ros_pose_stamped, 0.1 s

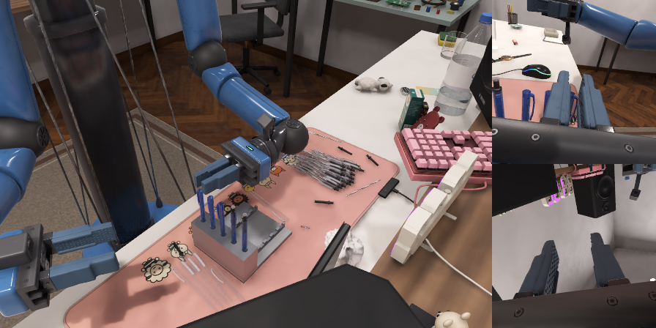R 465 -297 986, 50 87 0, -87 50 0, 40. L 419 -79 922, -17 -99 0, -99 17 0, 15. Base. Camera 792 -404 1375, -50 58 -64, 76 65 1
right_pose: {position: {x: 0.4649, y: -0.2972, z: 0.9858}, orientation: {x: -0.351, y: 0.613, z: 0.355, w: 0.612}}
right_gripper: {position: 0.0400}
left_pose: {position: {x: 0.4191, y: -0.0795, z: 0.9220}, orientation: {x: 0.456, y: -0.539, z: 0.457, w: 0.542}}
left_gripper: {position: 0.0146}
base: {forward: 0.0000, left: 0.0000, turn_left: 0.000}

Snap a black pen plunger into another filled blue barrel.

left_pose: {position: {x: 0.4194, y: -0.0766, z: 0.9226}, orientation: {x: 0.457, y: -0.540, z: 0.455, w: 0.540}}
base: {forward: 0.0001, left: 0.0000, turn_left: 0.000}
